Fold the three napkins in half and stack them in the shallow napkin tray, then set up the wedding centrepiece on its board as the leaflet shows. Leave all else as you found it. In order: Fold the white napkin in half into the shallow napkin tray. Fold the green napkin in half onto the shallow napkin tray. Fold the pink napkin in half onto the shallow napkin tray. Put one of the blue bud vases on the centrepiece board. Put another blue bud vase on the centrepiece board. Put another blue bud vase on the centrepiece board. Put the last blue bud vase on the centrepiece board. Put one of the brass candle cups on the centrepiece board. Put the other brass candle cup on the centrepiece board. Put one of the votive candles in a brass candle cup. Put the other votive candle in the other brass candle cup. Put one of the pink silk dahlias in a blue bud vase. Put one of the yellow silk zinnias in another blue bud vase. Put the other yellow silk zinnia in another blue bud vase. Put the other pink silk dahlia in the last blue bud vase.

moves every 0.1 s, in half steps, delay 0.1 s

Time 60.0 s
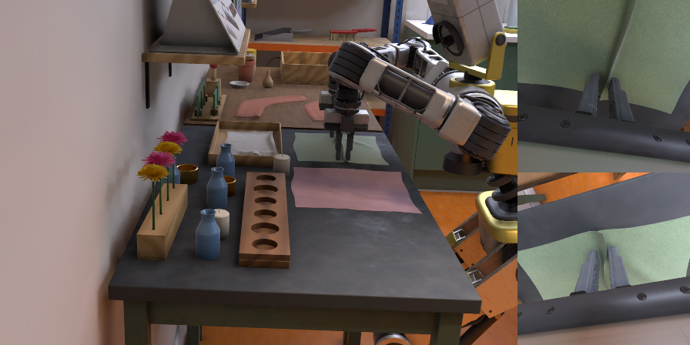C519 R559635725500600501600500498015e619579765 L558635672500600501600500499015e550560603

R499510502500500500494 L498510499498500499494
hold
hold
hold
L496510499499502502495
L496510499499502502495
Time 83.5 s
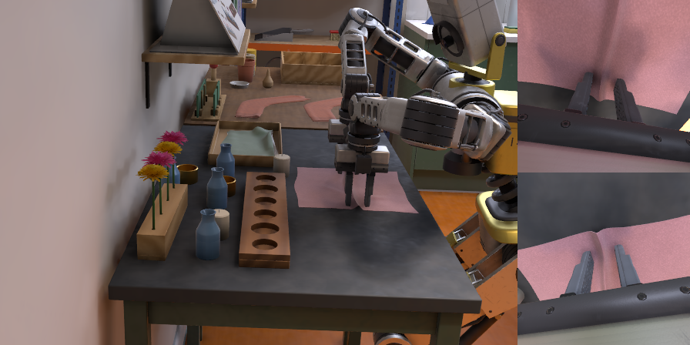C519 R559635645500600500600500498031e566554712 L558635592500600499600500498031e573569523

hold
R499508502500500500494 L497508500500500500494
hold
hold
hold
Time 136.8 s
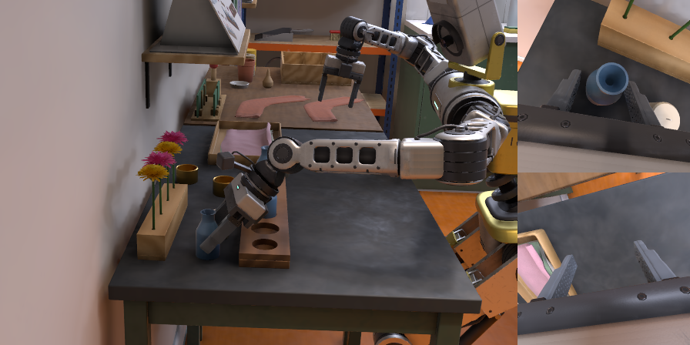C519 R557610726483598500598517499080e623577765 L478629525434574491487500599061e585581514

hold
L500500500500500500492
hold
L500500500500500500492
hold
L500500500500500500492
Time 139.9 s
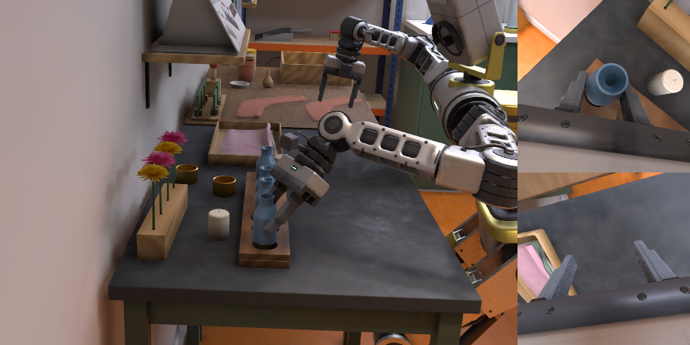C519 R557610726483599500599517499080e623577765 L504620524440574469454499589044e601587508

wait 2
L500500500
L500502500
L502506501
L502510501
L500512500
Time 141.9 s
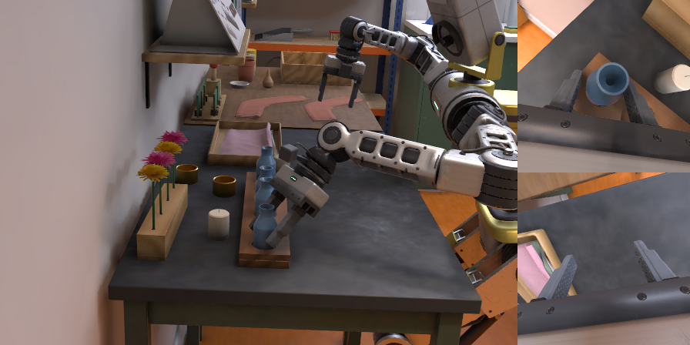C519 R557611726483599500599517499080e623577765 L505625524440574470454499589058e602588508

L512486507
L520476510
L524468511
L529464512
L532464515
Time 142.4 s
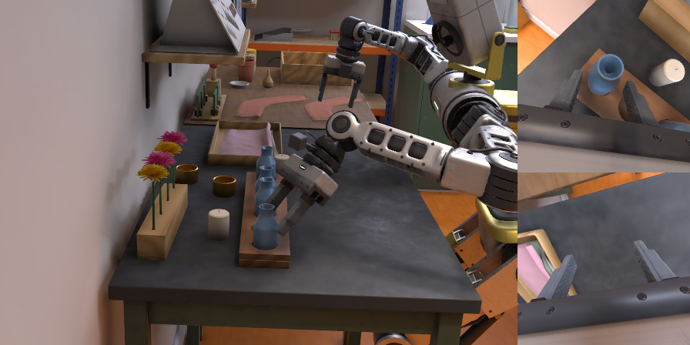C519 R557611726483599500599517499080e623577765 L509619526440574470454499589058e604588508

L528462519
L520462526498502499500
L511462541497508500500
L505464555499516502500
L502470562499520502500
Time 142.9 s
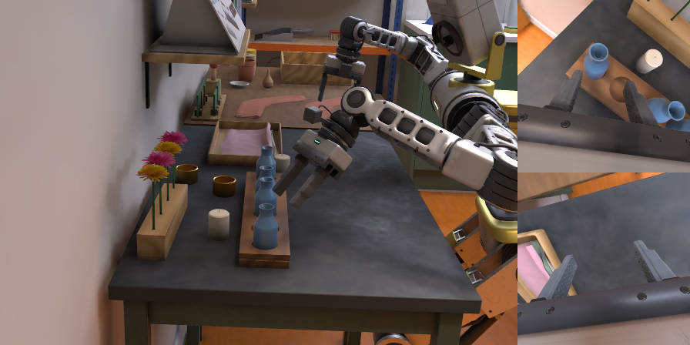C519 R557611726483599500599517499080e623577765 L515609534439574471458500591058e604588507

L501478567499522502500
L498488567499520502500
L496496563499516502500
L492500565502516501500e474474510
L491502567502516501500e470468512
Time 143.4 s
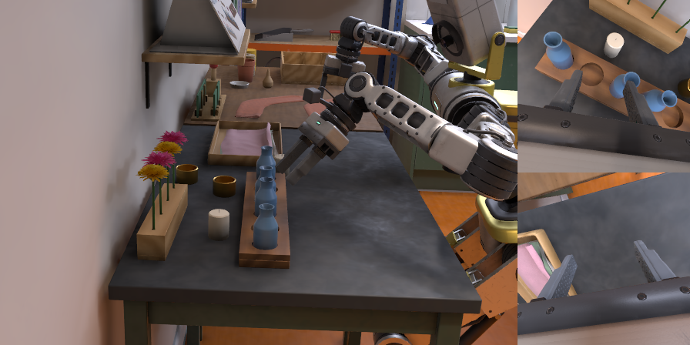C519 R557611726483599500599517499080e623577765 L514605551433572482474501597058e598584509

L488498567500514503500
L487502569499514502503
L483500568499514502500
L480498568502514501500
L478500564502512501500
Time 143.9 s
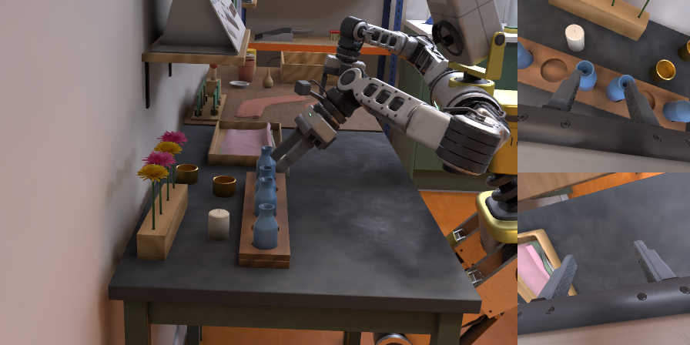C519 R557610726483598500598517499080e623577765 L510605570431571490487501599061e588575513

L476500563499512502500e458466531
L474500559499512502500
L474498556502512501500
L471504553502510501500
L465508551500510500500
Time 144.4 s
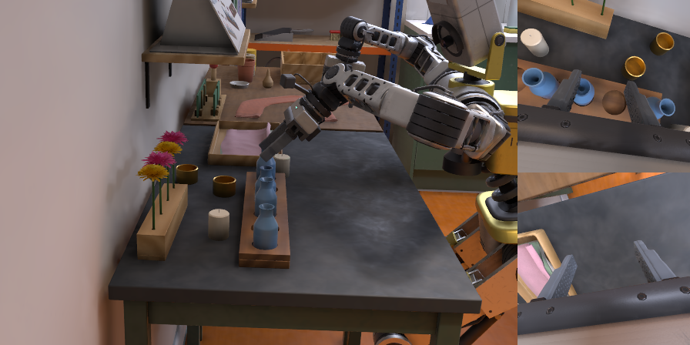C519 R557610726483599500599517499080e623577765 L503605586429571498498500600061e576567522

L461512550500510500500
L456514550502510501503
L455518548500510500500
L454520545500510500500e465496538
L456520544500508500500e468496538
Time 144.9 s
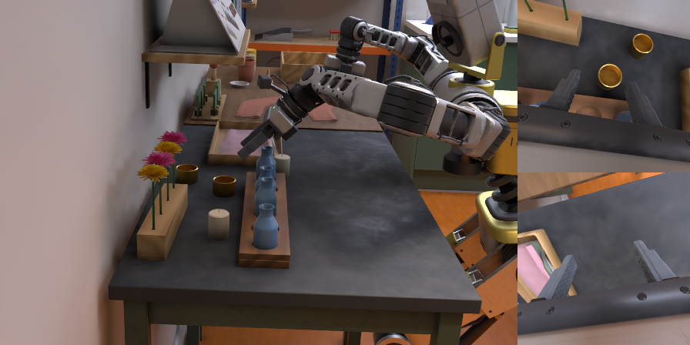C519 R557610726483598500598517499080e623577765 L492609599430571504507501600064e565565532

L457520542502508501500e468502538
L457522542502508501500
L454522543499506502500
L450524545499506502503
L450526545500506500500
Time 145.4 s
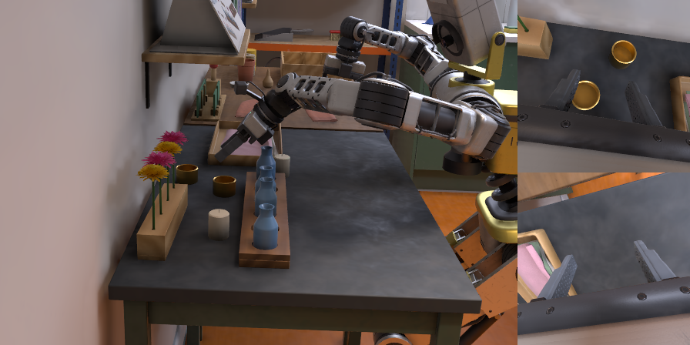C519 R557611726483598500598517499080e623577765 L480615611430571509513501599064e556566543

L454526540502504501500
L460522535502504501500
L470516525
L480512515500502500500
L489506507
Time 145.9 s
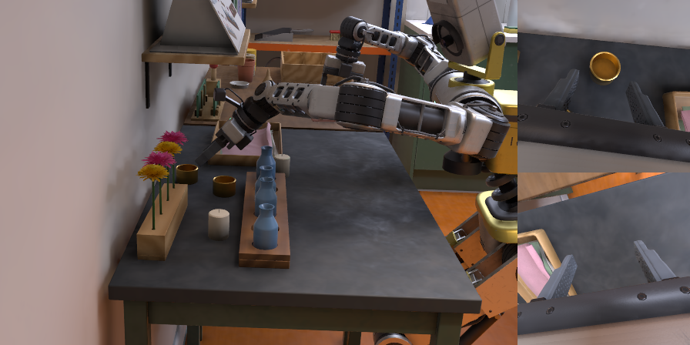C519 R557611726483599500599517499080e623577765 L469621620430571512517500599067e548571554

hold
hold
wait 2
L497502500
L492506501
L486514502
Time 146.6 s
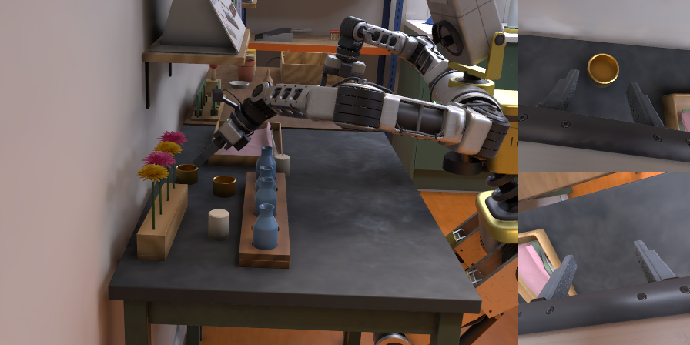C519 R557610726483598500598517499080e623577765 L468621620430571512517500599067e548571556

L483518502
L478522503e495510513
L476524504500502500500e492508519
L478522503
L480518502
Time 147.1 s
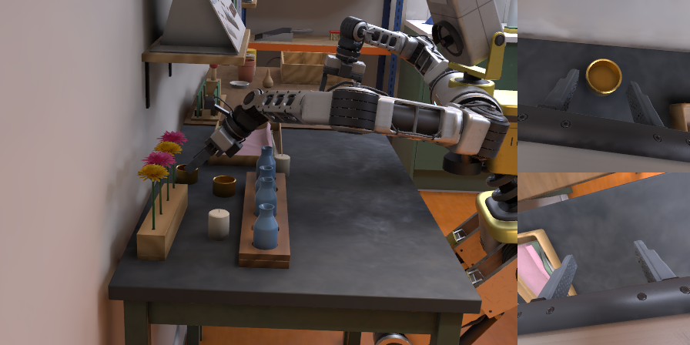C519 R557611726483599500599517499080e623577765 L463626621430571512518500598067e546574559

L485516503
L490512503
L494504501
hold
hold
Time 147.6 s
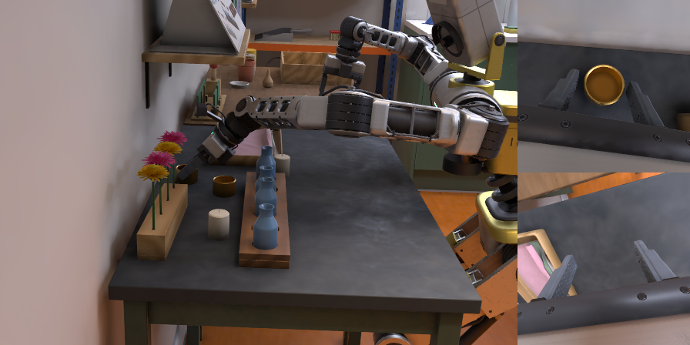C519 R557610726483598500598517499080e623577765 L459630621430571513518500598067e545576562

hold
L500500500500500500492
hold
L500500500500500500492
L500500500500500500492
L500500500500500500492
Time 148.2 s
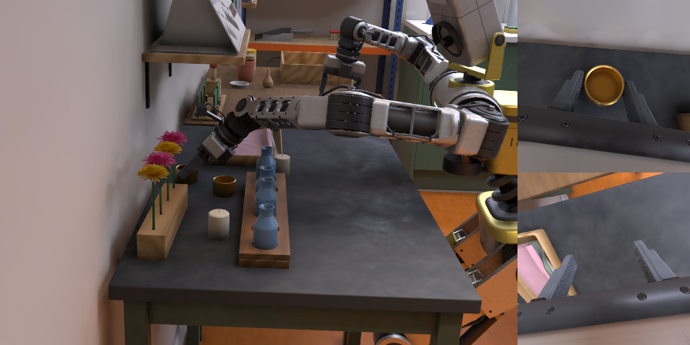C519 R557610726483599500599517499080e623577765 L459630621430571513518500598052e545576562

hold
hold
L500500500500500500492
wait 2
L501488498
L504476498
L508464496
L509462495
L513466490
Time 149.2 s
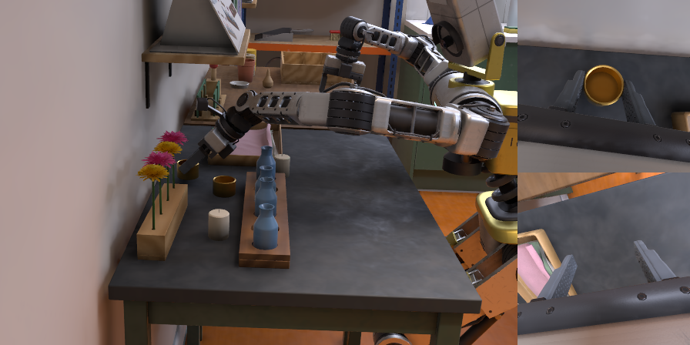C519 R557611726483599500599517499080e623577765 L460625621430571513518500598051e545574561

L517474485500498500500
L521480476500496500500
L525482468500494500500
L531484463500494500500
L534486460500492500500
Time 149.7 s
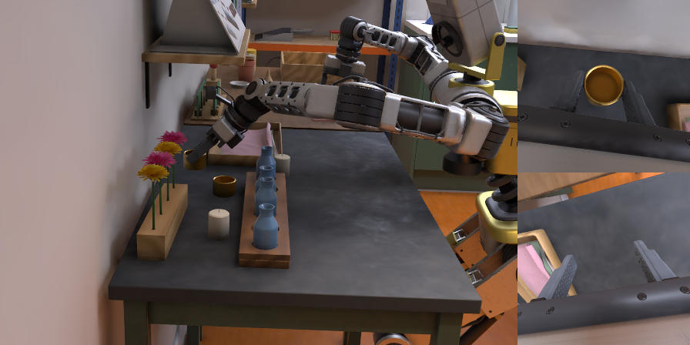C519 R557611726483599500599517499080e623577765 L465618616430571511516500599051e549570554

L535490459500492500500
L535494462500492500500
L534496466500494500500e521490466
L533498467500494500500
L535500469500492500500
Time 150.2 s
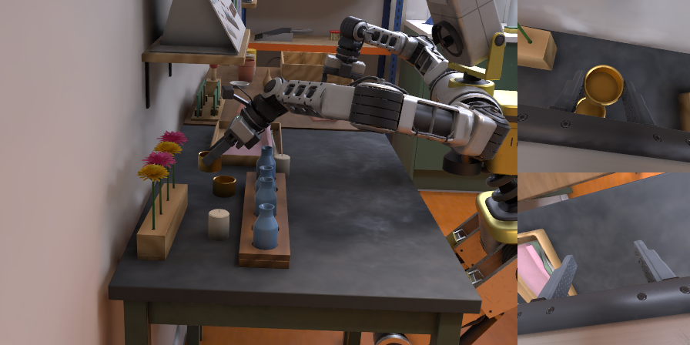C519 R557610726483599500599517499080e623577765 L474616606429570506509500600051e555568544

L536502467498492499500
L536500467500492500500
L536498470500492500500
L538500477
L541500484
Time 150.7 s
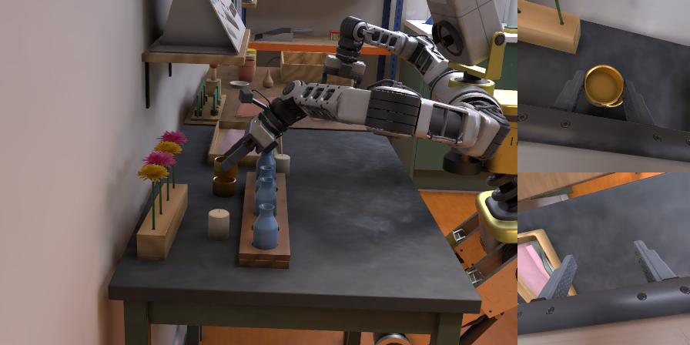C519 R557611726483599500599517499080e623577765 L484616597429570501502500600051e560568535

L543502490e520496480
L545504495
L545506497
L544508499501498498500
L541514499
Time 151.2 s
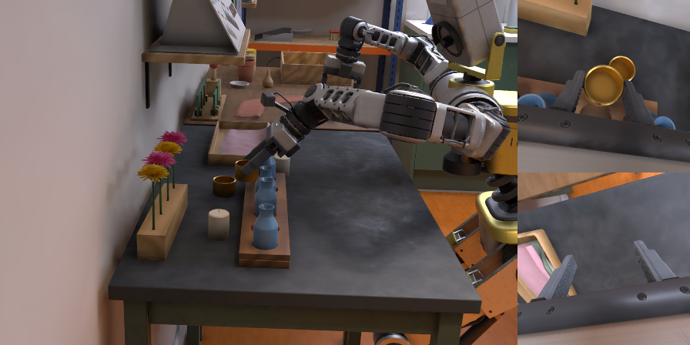C519 R557610726483599500599517499080e623577765 L496617595429570501501500600051e566568530

L538518500
L533516500
L524512501
L512508501
hold
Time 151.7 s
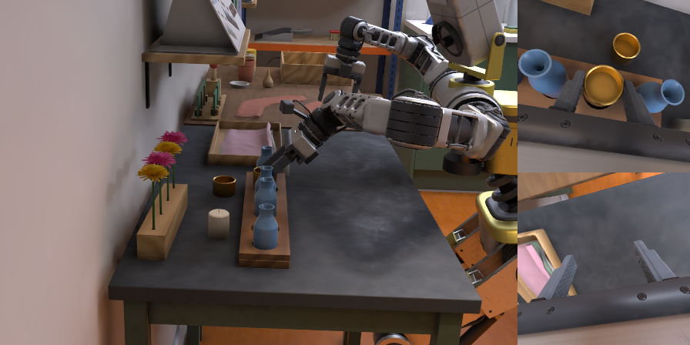C519 R557610726483599500598517499080e623577765 L505620595429570501501500600051e568570527

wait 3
L500500500
L500502500
L500506500
L500510500
L502512501
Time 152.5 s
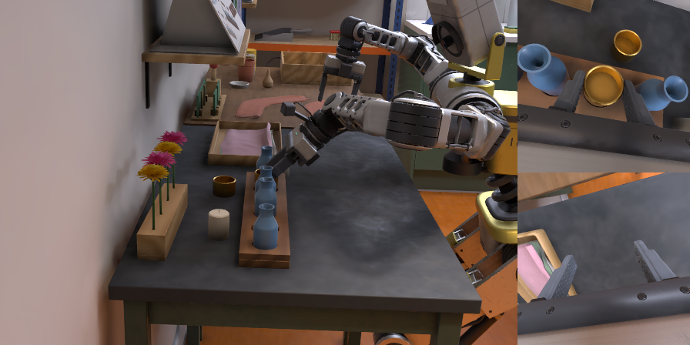C519 R557610726483599500599517499080e623577765 L506622595429571501501500600051e568571527

L502514501
L500514500e498498503
L500512500
L500508500
hold
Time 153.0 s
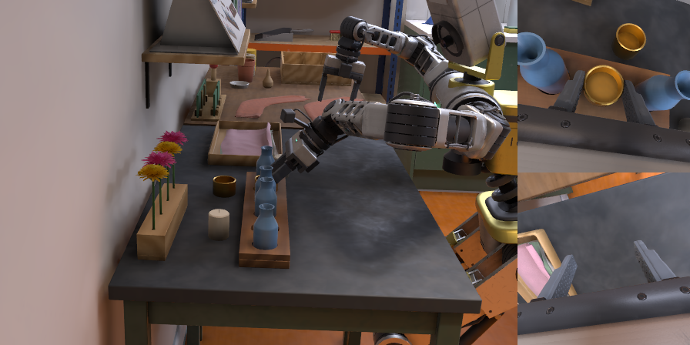C519 R557610726483598500598517499080e623577765 L506625595429571501501500600051e567571527

L500502500
hold
hold
L500502500500500500510
L500502500500500500507
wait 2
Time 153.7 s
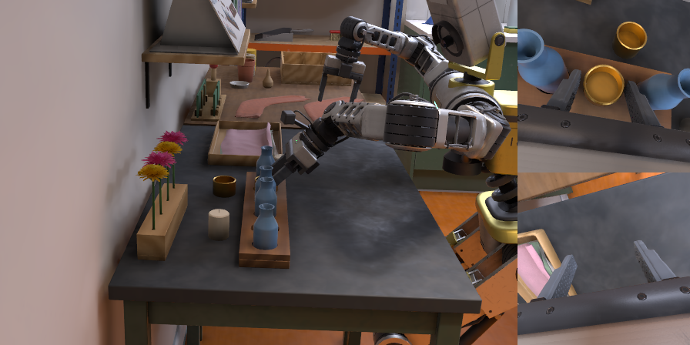C519 R557611726483599500599517499080e623577765 L506626595429570500501500600058e567572528

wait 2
L506492499
L510484500
L517476501
L523468500
L530464498
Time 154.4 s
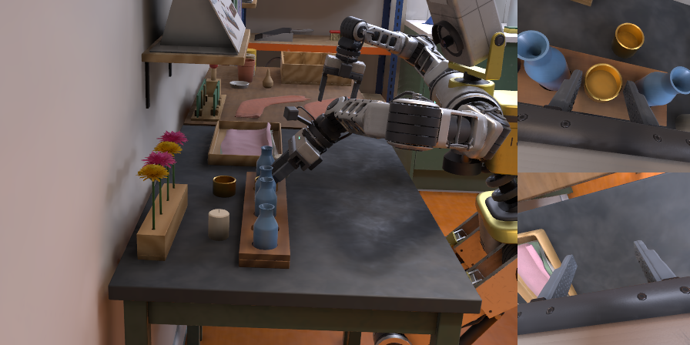C519 R557611726483599500599517499080e623577765 L508623595429570501501500600058e568571527

L531460499
L523462500498502499500
L513462500498504496500
L500466497499510492500
L490468497498516486500
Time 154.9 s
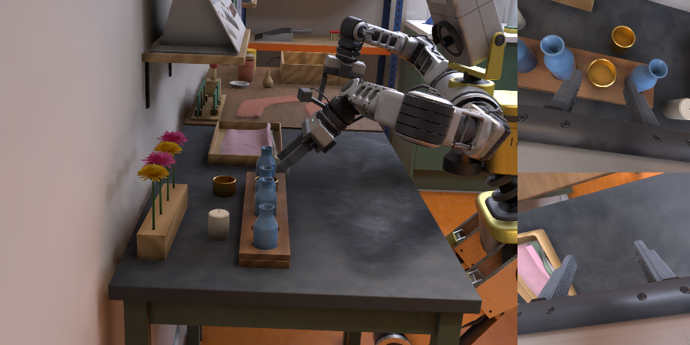C519 R557611726483599500599517499080e623577765 L514613595430571501502501600058e572567525

L484472495498524480500e516490492
L482476496497526478500
L481484498498526480500
L479492501496526482503
L477502500495526486500
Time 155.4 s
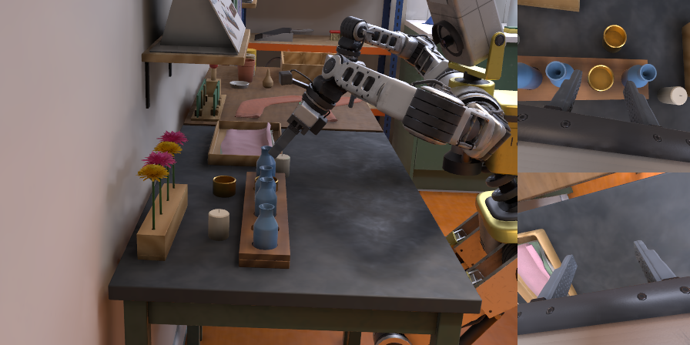C519 R557610726483598500598517499080e623577765 L510606594444582513522500597058e575566523

L474506500493526489500
L470510502493526489500
L466512504493526489500
L465514503495526491500
L465514503495526491500
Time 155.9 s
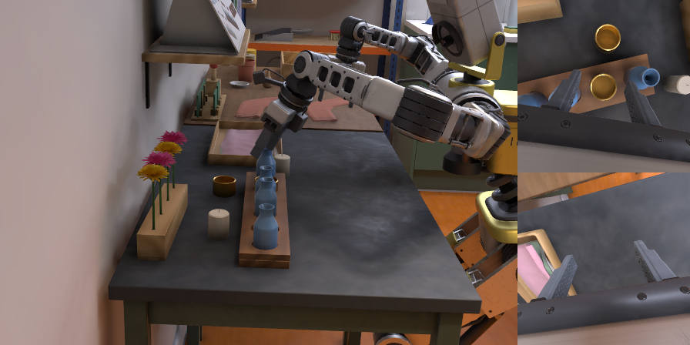C519 R557611726483598500598517499080e623577765 L503608594459589520545501589061e570566527

L464516504495526491500
L465518506493526489500
L466520504493524489500
L468520505493524492500
L470524509495524493500
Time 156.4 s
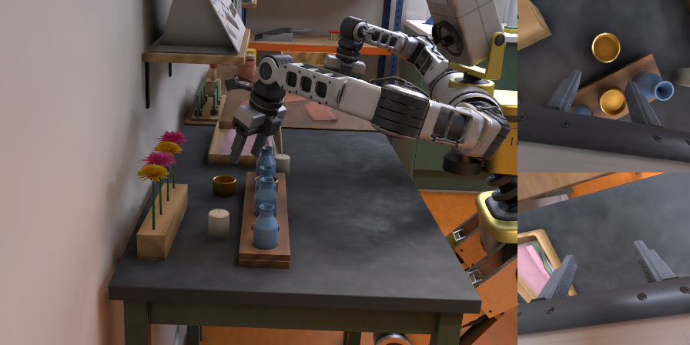C519 R557610726483598500598517499080e623577765 L494612595473593523565500576061e562567534

L472526516494526495500
L473532522494526495500e468506544
L476536527494524495500
L482532524495520496500
L488522519496514499500
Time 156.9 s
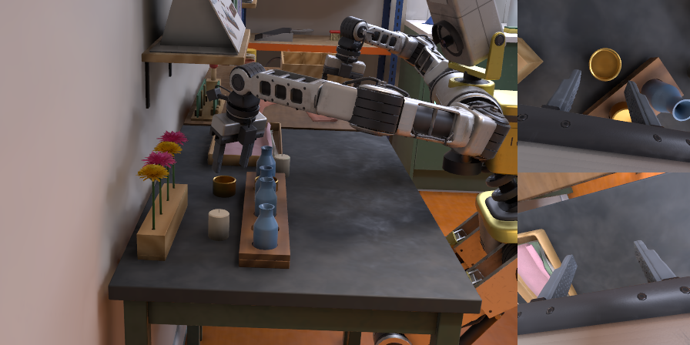C519 R557610726483598500598517499080e623577765 L486620600484596523581500558061e553570545

L494512511497508500500
hold
hold
hold
hold
L498504499
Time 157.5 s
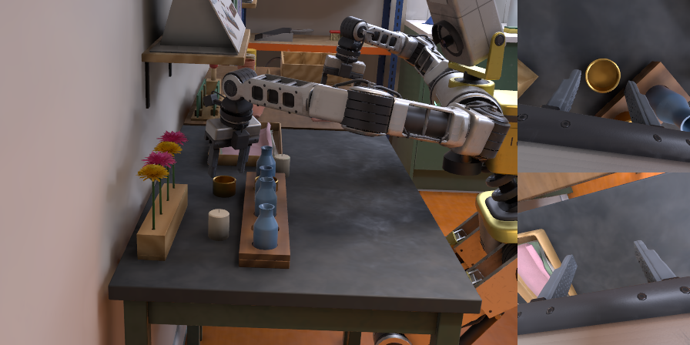C519 R557610726483599500599517499080e623577765 L484623603486597522585500552061e551571549

L497510500
L496518502
L496522505
L496524505
L495524503
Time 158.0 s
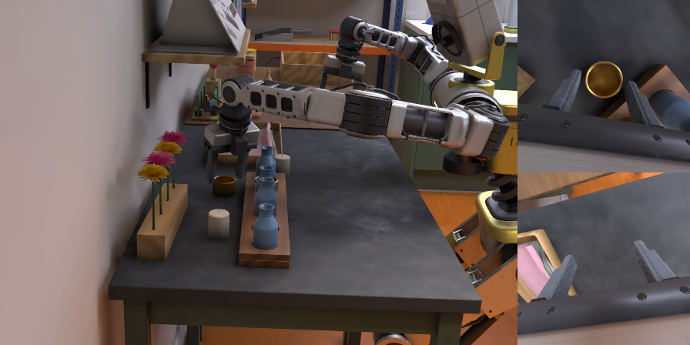C519 R557611726483599500599517499080e623577765 L484627603486597522585500552061e550573549

L496520502500498500500
L498512503
hold
L500502500
hold
hold
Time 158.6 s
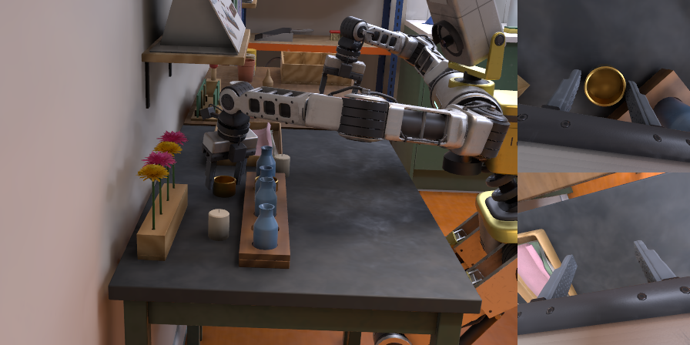C519 R557610726483599500598517499080e623577765 L483631604486597522585500553061e549575550

L500500500501500498492
hold
L500500500500500500492
hold
L500500500500500500492
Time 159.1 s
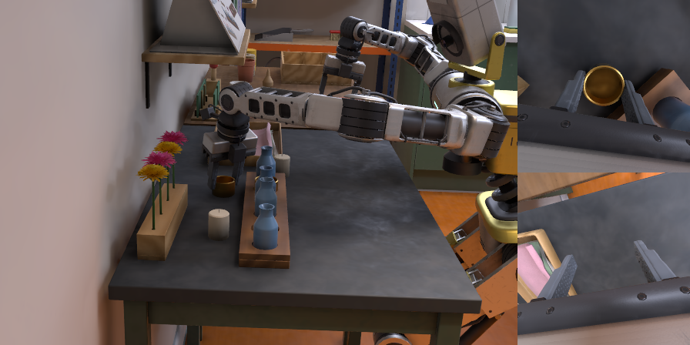C519 R557610726483599500598517499080e623577765 L483631604487597522585500553050e549575550

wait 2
L501488496
L500476490
L498468483
L500468477
L501472470500502500500
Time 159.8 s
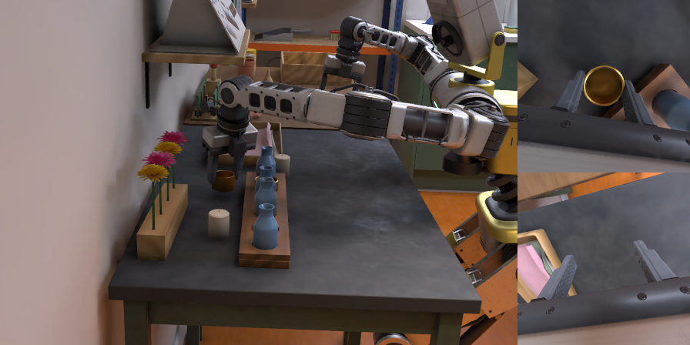C519 R557611726483599500599517499080e623577765 L483626601487597522585500553050e550573549

L503476464
L503478457500504500500
L507480452500506500500
L507482449500506500500
L507482449500506500500
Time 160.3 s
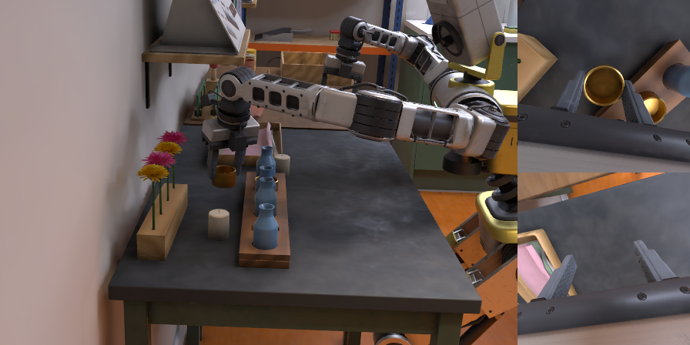C519 R557610726483599500599517499080e623577765 L484620590487597523587500550050e554572544

L505484451500506500500
L505486451500508500500
L504488450500508500500
L504488450500508500500
L503488451500510500500
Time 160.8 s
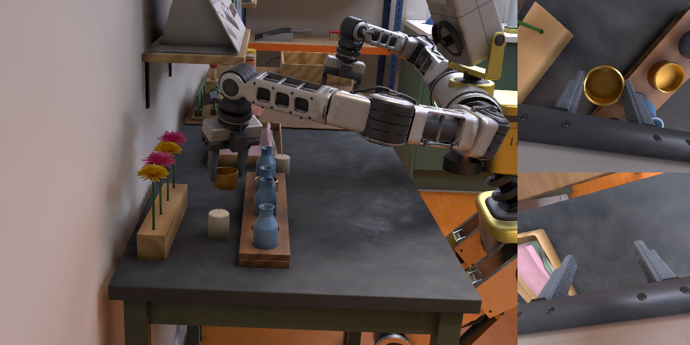C519 R557610726483599500599517499080e623577765 L485616577489596524590500544050e558572537

L503488451500512500500e511494489
L504490450498512499500
L505492451498512499500
L506496454500512500500
L509498453500512500500
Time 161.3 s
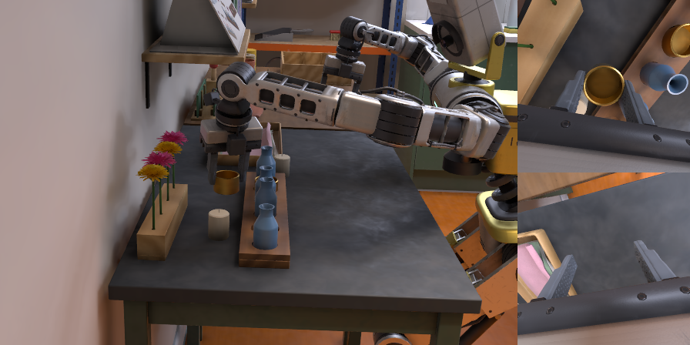C519 R557611726483599500599517499080e623577765 L487613563492597525594499534050e560571534

L514500450500512500500
L517500450499512502500
L522500449500512500500
L525500451500512500500
L528502458500512500500
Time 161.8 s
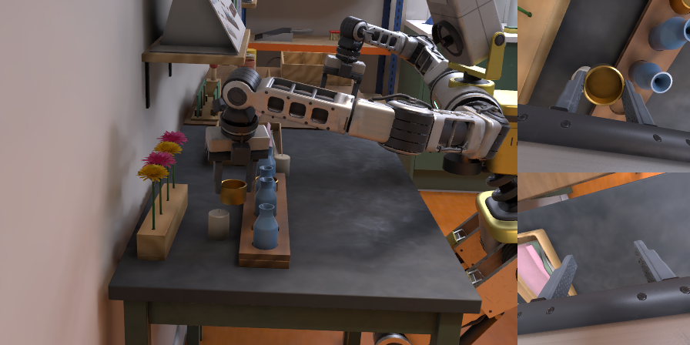C519 R557611726483599500599517499080e623577765 L491613550494597526597500523050e564573529

L532504469500510500500
L535510482500508500500
L537516488
L539524492500504500500
L538530494
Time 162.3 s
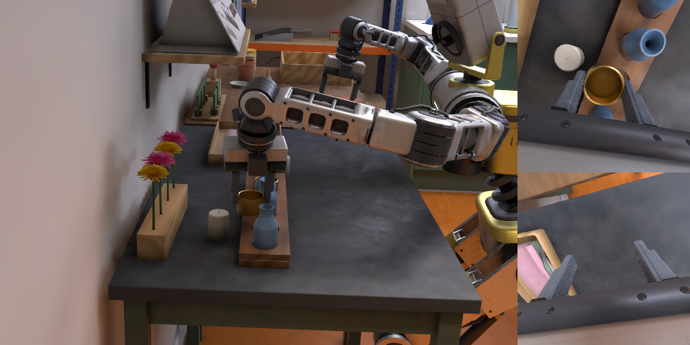C519 R557611726483599500599517499080e623577765 L500616544496597526599500516050e572576522

L531528496501502498500
L521520496500502497500
L511510499
hold
L500500500
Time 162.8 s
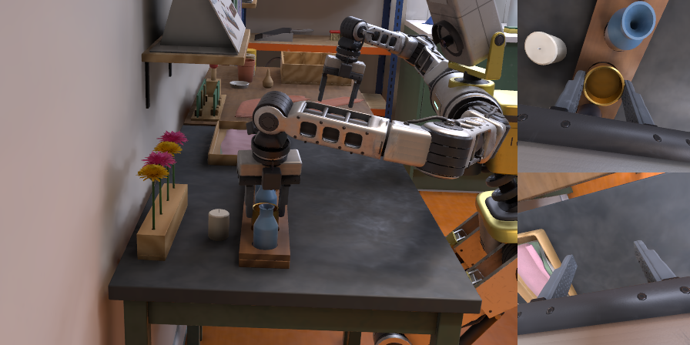C519 R557610726483599500599517499080e623577765 L506622543497597526599499514050e578579517

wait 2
L500500500
hold
L500504500
L498506499
L498510499
L500512500
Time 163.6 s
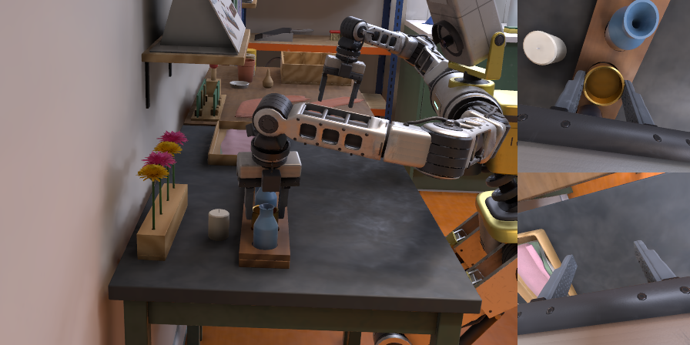C519 R557610726483599500599517499080e623577765 L506623543497597526599499514050e578579517

L502514501
L500516500
L500514500
L501508498
hold
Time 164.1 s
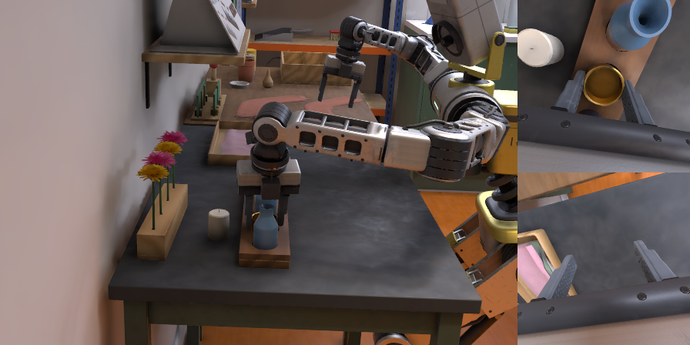C519 R557610726483599500599517499080e623577765 L506627543497597526599499514050e579580517

L500502500
L500502500500500500500
hold
L500502500500500500512
hold
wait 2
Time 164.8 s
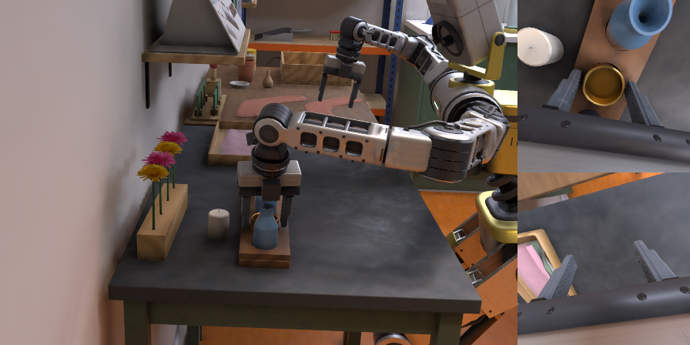C519 R557611726483599500599517499080e623577765 L506627543497597526599500514062e579580517

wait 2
L500490497
L501480496
L501470493
L500466490
L500466490e500484503
